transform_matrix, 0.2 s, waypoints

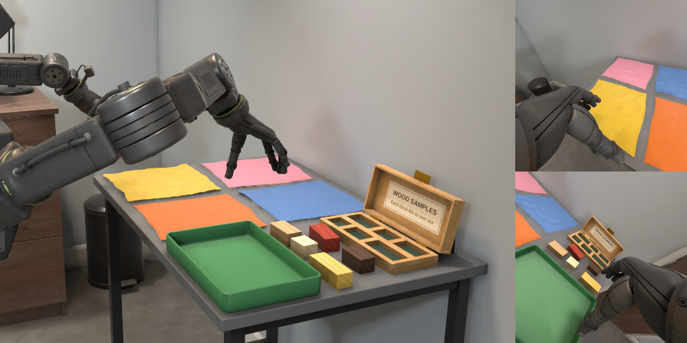R 531 -200 1028, 0 0 -100, 100 0 0, 81, tips 13 -10 103, 18 89 104, 3 90 105, -11 90 102, -24 88 86. L 477 432 974, 30 -49 -82, -71 -68 15, 81, tips 13 10 103, 18 -89 104, 3 -90 105, -11 -90 102, -24 -88 86. Base. Camera -97 -1324 1412, 47 83 -29, 87 -49 2
right matrix: 0.000 1.000 -0.002 0.531 1.000 0.000 0.001 -0.200 0.001 -0.002 -1.000 1.028; gripper: 0.081; thumb: 0.013 -0.010 0.103; index: 0.018 0.089 0.104; middle: 0.003 0.090 0.105; ring: -0.011 0.090 0.102; little: -0.024 0.088 0.086
left matrix: 0.634 -0.714 0.297 0.477 -0.541 -0.684 -0.490 0.432 0.553 0.150 -0.820 0.974; gripper: 0.081; thumb: 0.013 0.010 0.103; index: 0.018 -0.089 0.104; middle: 0.003 -0.090 0.105; ring: -0.011 -0.090 0.102; little: -0.024 -0.088 0.086
base: 0.000 0.000 0.000

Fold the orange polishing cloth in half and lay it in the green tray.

right matrix: 0.000 1.000 -0.002 0.532 1.000 0.000 0.000 -0.200 0.000 -0.002 -1.000 1.028
left matrix: 0.561 -0.802 0.207 0.504 -0.620 -0.572 -0.537 0.413 0.549 0.173 -0.818 0.912
